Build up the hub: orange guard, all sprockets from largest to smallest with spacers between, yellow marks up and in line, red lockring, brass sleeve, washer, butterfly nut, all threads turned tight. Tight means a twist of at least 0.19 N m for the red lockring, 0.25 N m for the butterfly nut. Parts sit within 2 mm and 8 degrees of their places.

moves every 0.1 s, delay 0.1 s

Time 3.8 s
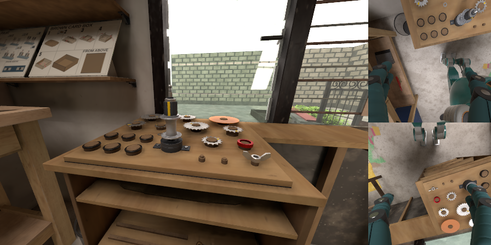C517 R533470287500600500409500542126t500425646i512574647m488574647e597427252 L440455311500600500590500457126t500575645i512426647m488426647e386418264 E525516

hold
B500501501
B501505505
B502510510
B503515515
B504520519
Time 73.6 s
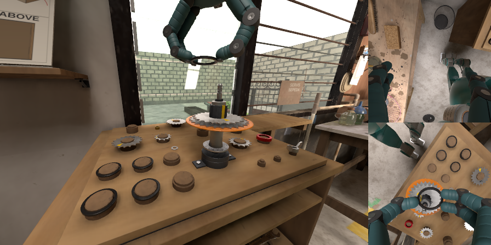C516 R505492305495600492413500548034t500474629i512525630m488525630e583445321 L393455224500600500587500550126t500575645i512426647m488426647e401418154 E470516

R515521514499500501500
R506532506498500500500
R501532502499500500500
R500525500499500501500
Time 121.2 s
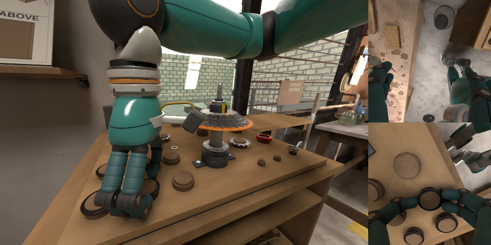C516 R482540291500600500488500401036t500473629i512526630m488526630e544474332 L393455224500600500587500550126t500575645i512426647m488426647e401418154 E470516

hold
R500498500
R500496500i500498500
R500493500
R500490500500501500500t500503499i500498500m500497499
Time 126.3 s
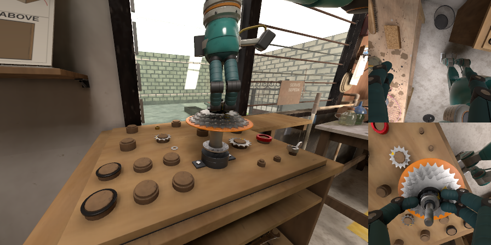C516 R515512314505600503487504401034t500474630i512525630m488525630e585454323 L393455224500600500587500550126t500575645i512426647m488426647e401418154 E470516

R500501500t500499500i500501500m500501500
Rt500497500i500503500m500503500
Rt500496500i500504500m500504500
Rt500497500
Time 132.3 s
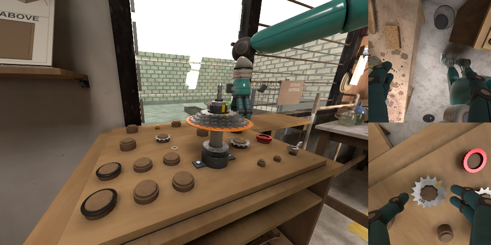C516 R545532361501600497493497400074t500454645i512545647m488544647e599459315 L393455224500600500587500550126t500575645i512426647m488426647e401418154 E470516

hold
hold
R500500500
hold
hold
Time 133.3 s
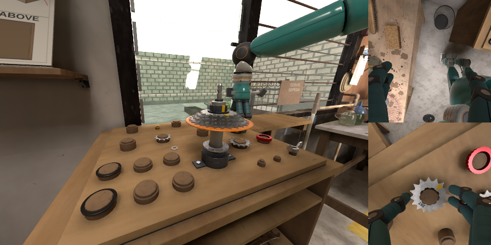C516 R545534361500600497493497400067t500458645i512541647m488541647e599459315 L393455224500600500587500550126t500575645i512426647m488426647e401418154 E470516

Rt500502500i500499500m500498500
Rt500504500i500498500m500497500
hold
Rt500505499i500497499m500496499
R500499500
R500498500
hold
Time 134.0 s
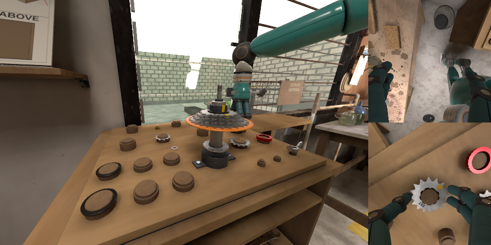C516 R545534361500600497493497400062t500460645i512539646m488539646e599459315 L393455224500600500587500550126t500575645i512426647m488426647e401418154 E470516

hold
hold
R500493500
R499486499
R496483494500501499500
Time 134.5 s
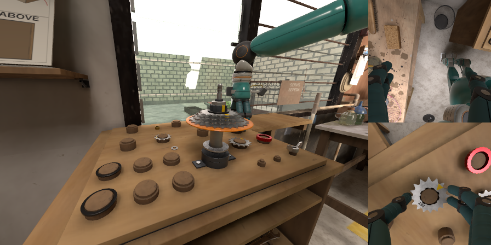C516 R545533361500600497493497400062t500460645i512539646m488539646e599458315 L393455224500600500587500550126t500575645i512426647m488426647e401418154 E470516

R492482488500502499500
R486474479499504498500
R481465472499506498500
R477459467499507498500
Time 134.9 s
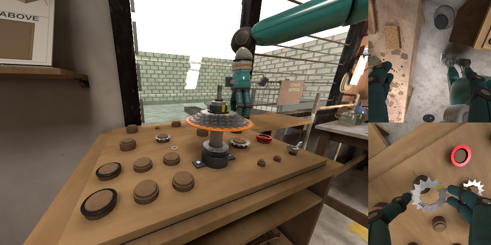C516 R542524356502600497490497401062t500460645i512539646m488539646e600456314 L393455224500600500587500550126t500575645i512426647m488426647e401418154 E470516

R476457463499507498500
R476456462499507497500e490490505
R475456463499507497500e485489508
R476459465498507497500e482490510
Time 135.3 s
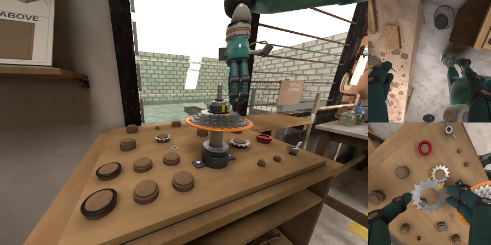C516 R532506341505600496480497402062t500460645i512539646m488539646e598451314 L393455224500600500587500550126t500575645i512426647m488426647e401418154 E470516

R477464465498506497500
R476477464499506498500
R476490463499505498500
R479500467499505498500
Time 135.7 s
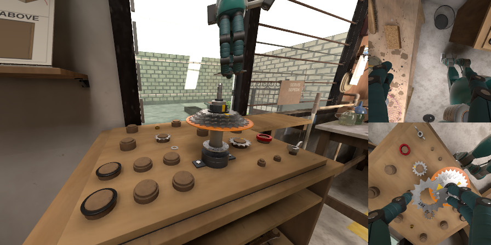C516 R522491325508600495470498405062t500460645i512539646m488539646e589447319 L393455224500600500587500550126t500575645i512426647m488426647e401418154 E470516

R482508473499505498500
R489520484499504498500
R496530493499504499500
R500530498499504499500e501506501
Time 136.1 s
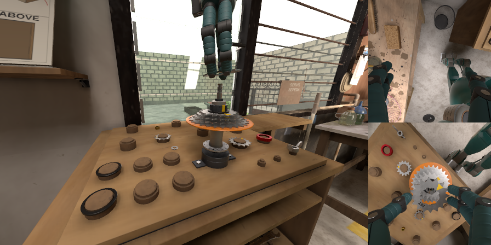C516 R515493315511599494464498407062t500460645i512539646m488539646e581448324 L393455224500600500587500550126t500575645i512426647m488426647e401418154 E470516

R500523500e500504501
R499512500500501500500e500504501
hold
hold
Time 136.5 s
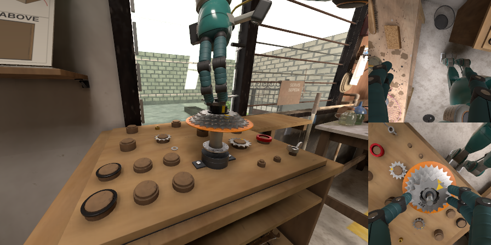C516 R514504314512599493460498408062t500460645i512539646m488539646e581451324 L393455224500600500587500550126t500575645i512426647m488426647e401418153 E470516

hold
hold
R500503500
R500505501
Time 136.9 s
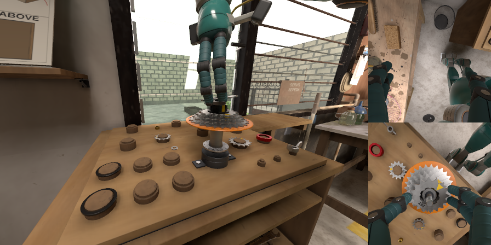C516 R514504314512599493460498408062t500460645i512539646m488539646e581451324 L393455224500600500587500550126t500575645i512426647m488426647e401418154 E470516

R500505501
R499503500
R499502500
R500502500
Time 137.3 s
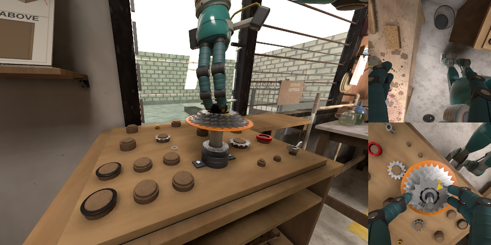C516 R514506314512599493460498408062t500460645i512539646m488539646e581452324 L393455224500600500587500550126t500575645i512426647m488426647e401418154 E470516

hold
R502501499
R502501499501500502500
R501501499502500505500
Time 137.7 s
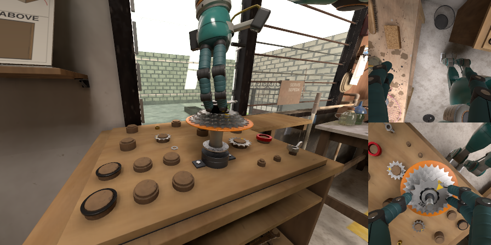C516 R514507314512599493460498408062t500460645i512539646m488539646e581452324 L393455224500600500587500550126t500575645i512426647m488426647e401418154 E470516

R501501500503500506500
R501502500503500507500
R501502500503501506500
R500502499502500504500
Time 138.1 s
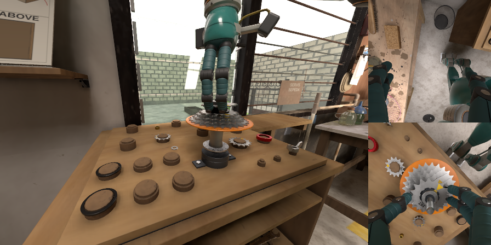C516 R515508314502600497460498408062t500460645i512539646m488539646e587452322 L393455224500600500587500550126t500575645i512426647m488426647e401418154 E470516

R500501500501500503500
hold
hold
hold
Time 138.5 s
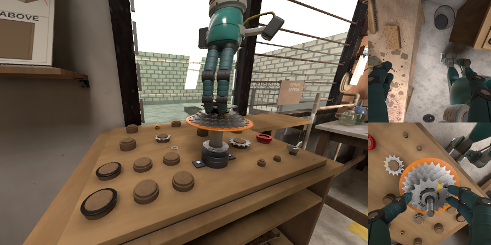C516 R515508314499600499460498408062t500460645i512539646m488539646e589451320 L393455224500600500587500550126t500575645i512426647m488426647e401418154 E470516

R499502500
R499504500
hold
Rt500503500i500498500m500497500
Rt500501500i500499500m500499500
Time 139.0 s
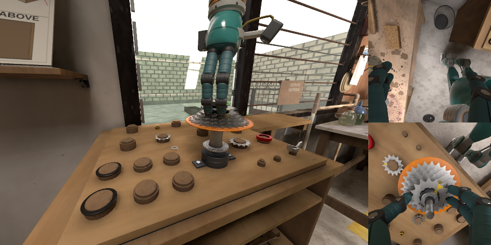C516 R514509314499600498460498408062t500460645i512539646m488539646e589452320 L393455224500600500587500550126t500575645i512426647m488426647e401418154 E470516

Rt500499500i500501500m500501500
Rt500498500i500502500m500502500
Rt500497500i500504500m500504500
Rt500496500i500505500m500505500
Rt500496500
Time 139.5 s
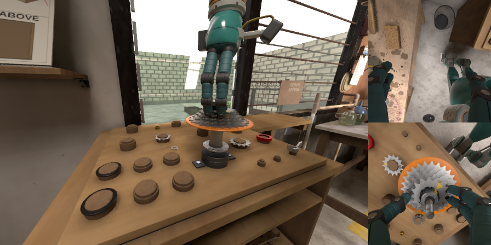C516 R514509314499600498460498408067t500457645i512541646m488541646e589452320 L393455224500600500587500550126t500575645i512426647m488426647e401418154 E470516

hold
R500499500
R500495500
R500491500
R500489500
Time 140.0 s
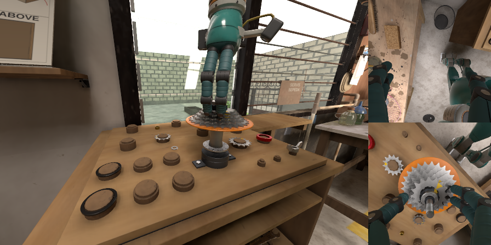C516 R514508313499600498460498408074t500454645i512545646m488545646e589452320 L393455224500600500587500550126t500575645i512426647m488426647e401418154 E470516

R500490500
R500493500
hold
hold
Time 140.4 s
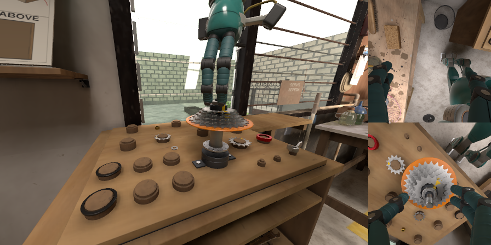C516 R514504313499600498460498408074t500454645i512545646m488545646e589450320 L393455224500600500587500550126t500575645i512426647m488426647e401418154 E470516

hold
Rt500498501i500502501m500502501
Rt500491502i500509502m500509502
Rt500481502i500519502m500516502
Rt500479501i500520501m500523500
Rt500484499i500519498m500516499
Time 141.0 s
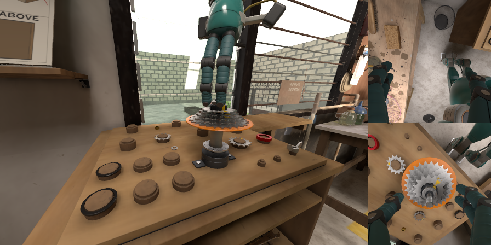C516 R514504314499600498460498408102t500439648i512559649m488558649e589450320 L393455224500600500587500550126t500575645i512426647m488426647e401418154 E470516

Rt500491498m500512498
Rt500493498
Rt500496499
hold
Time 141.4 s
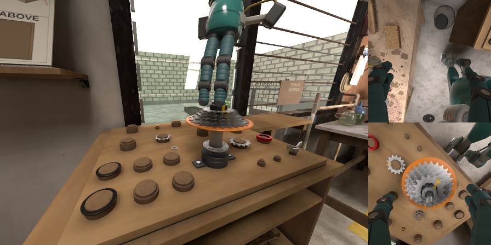C516 R514504314499600498460498408126t500425646i512573647m488573647e589450320 L393455224500600500587500550126t500575645i512426647m488426647e401418154 E470516

R495501499t500509500i500491500m500492500
R485503497t500512500i500488500m500489500
R471505494t500511499i500488500m500489499
R456508490500501499500t500508499i500489500m500490499e450506522
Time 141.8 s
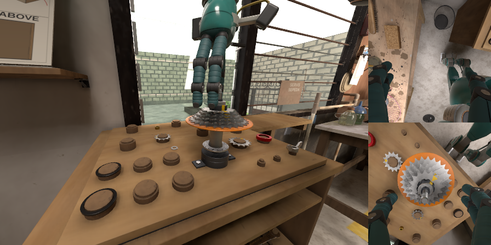C516 R510505313499600499460498408112t500435646i512563647m488564647e586451322 L393455224500600500587500550126t500575645i512426647m488426647e400418154 E470516

R446512487t500507500i500488500m500489500
R441517487501501500500t500506500i500488500m500488500
R443526487t500506500i500489499m500488500
R446533487500502500500t500507499i500488493m500488495
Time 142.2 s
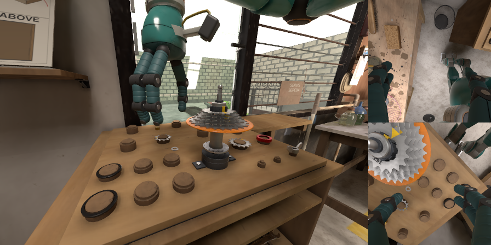C516 R487512308501600499459499409089t500443646i512549647m488550647e561456331 L393456224500600500587500550126t500575645i512426647m488426647e401418154 E470516

R450536488t500508500i500488488m500488490e447520501
R454536490501501501500t500509500i500488486m500487485
R463530492t500509496i500496493m500496493
R473522494t500509492i500497496m500497494
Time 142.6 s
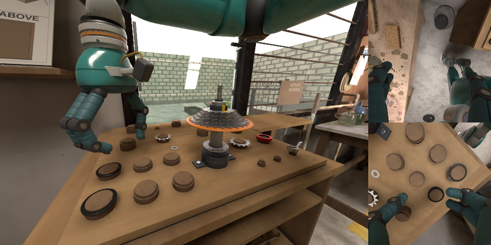C516 R466526303501600499457500410063t500453645i512532633m488533634e537464331 L393455224500600500587500550126t500575645i512426647m488426647e401418154 E470516

R485513497t500509489i500499498m500498497
Rt500510490i500500499m500500499
R499501500t500506499i500498498m500498499
Rt500497502i500500499m500499499
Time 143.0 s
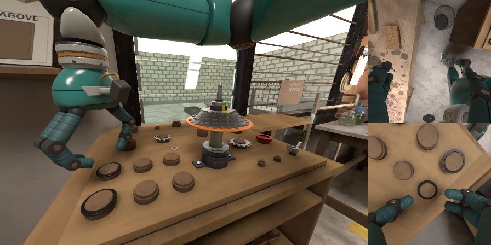C516 R460531302501600500457500410049t500466633i512531631m488532632e529469330 L393455224500600500587500550126t500575645i512426647m488426647e401418154 E470516

R500500500500501500500t500499498m500499499
Rt500501497i500499500
Rt500503498i500498500m500498500
R501503500t500501498i500500501m500499500
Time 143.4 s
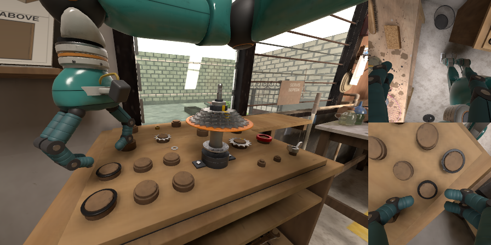C516 R460531302500600500456500410048t500466633i512530630m488531631e529469330 L393455224500600500587500550126t500575645i512426647m488426647e401418154 E470516

R501510501t500501497i500501500m500501500
R502515502t500501497i500501500m500501500
R502516502
R501514501
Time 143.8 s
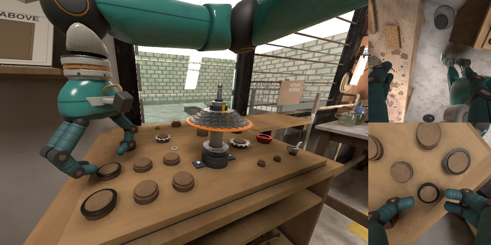C516 R461535302501600500456500410046t500468630i512531631m488531631e529471330 L393455224500600500587500550126t500575645i512426647m488426647e401418154 E470516

R500512501
R500508500
R501504500
hold
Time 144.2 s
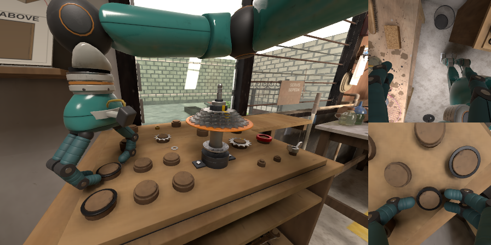C516 R461540303500600499456500410046t500468629i512531631m488531631e530474330 L393455224500600500587500550126t500575645i512426647m488426647e401418154 E470516

hold
Rt500502500i500498500m500498500
hold
Rt500510500i500492500m500492500
Rt500502500i500499500m500499500
Rt500503499i500498499m500498499
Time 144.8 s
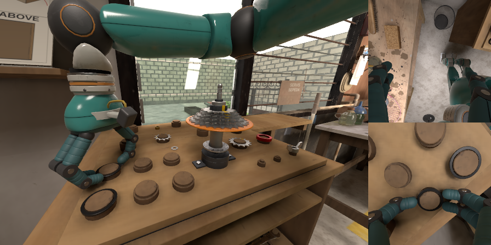C516 R461540303500600500456500410037t500473630i512526631m488527631e530474330 L393455224500600500587500550126t500575645i512426647m488426647e401418154 E470516

Rt500504498i500498499m500497498
Ri500496498m500495498
Rt500502500i500499500m500498500
Rt500502500i500498500m500498500
Ri500499500
R500500500i500498500m500497500
R499499500t500503499
R499496500
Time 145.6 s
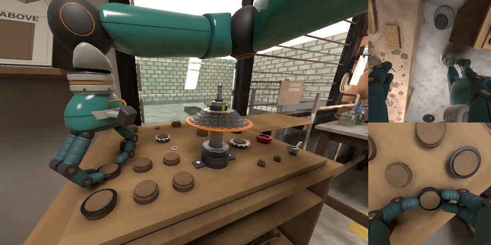C516 R461540303500600500456500410035t500474629i512526630m488526630e530474330 L393455224500600500587500550126t500575645i512426647m488426647e401418154 E470516

R500493500
R500490500i500498499
R500489500
R500490500
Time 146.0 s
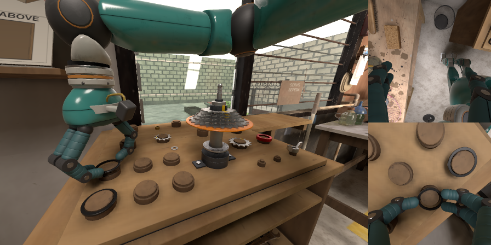C516 R461537303500600500456500410035t500474629i512525630m488526631e530472330 L393455224500600500587500550126t500575645i512426647m488426647e401418154 E470516

R500493500
R500496500
hold
hold
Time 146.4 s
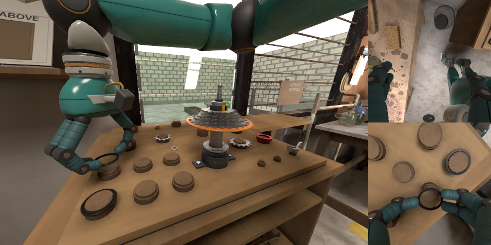C516 R461534303500600500456500410035t500474629i512525630m488526631e530471330 L393455224500600500587500550126t500575645i512426647m488426647e401418154 E470516

hold
R509493502
R520484504500500499500e519486504
R533473507499500499500e531479505
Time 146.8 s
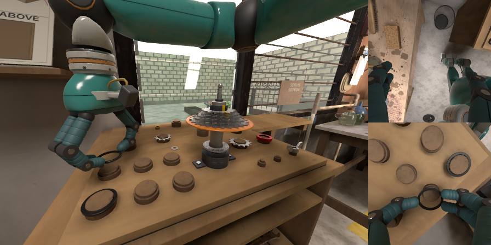C516 R464532303501600500456500410035t500474629i512525630m488526631e532470331 L393455224500600500587500550126t500575645i512426647m488426647e401418154 E470516

R543466510499500498500
R550461511499500497500
R553458511498500497500
R554458512498500497500
